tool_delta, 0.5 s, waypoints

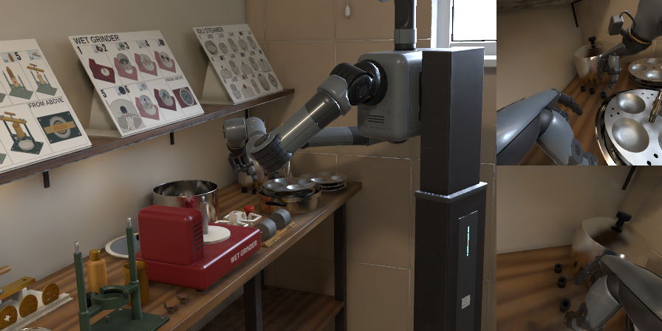R 63 589 2428, -31 93 -18, -29 9 95, 29, tips 17 15 124, 26 78 125, 6 44 75, -13 40 67. L -18 543 2233, 33 94 9, 36 -4 -93, 42, tips 17 -3 123, 27 -89 125, 6 -35 77, -13 -40 67. Base. Camera 1473, -1 22 97, 100 4 0

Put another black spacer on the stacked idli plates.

R498507537499501499501t500499500i500499500m500500500r500500501 L500501500500500500499t500499500i500500500m500500500r500500500 B500500500
